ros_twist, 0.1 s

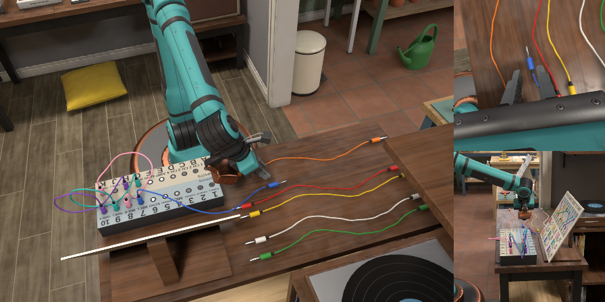R 468 303 886, -16 51 -85, 96 30 0, 26. Camera 1148 280 1726, -67 -7 -74, -5 100 -6

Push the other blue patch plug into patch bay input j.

twist: {linear: {x: -0.010, y: 0.061, z: -0.139}, angular: {x: 0.00, y: 0.00, z: 0.08}}
gripper: {position: 0.026}
